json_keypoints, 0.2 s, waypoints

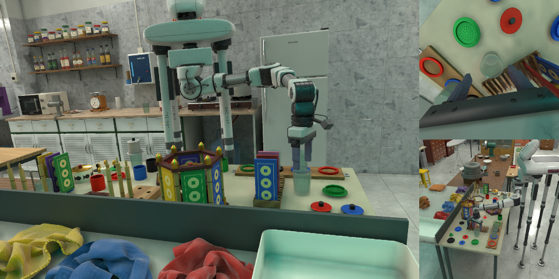R 707 361 107, -1 0 -100, 76 -65 0, 80. Base. Camera 1581 83 416, -97 -2 -24, 0 100 -8
{"arm": {"points": [707.9, 361.6, 227.5, 669.0, 394.0, 107.6, 745.6, 328.9, 107.3]}, "base": [0.0, 0.0, 0.000]}

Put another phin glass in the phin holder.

{"arm": {"points": [715.8, 360.0, 220.5, 676.4, 391.7, 100.6, 754.0, 327.9, 100.3]}, "base": [-0.1, 0.0, 0.000]}
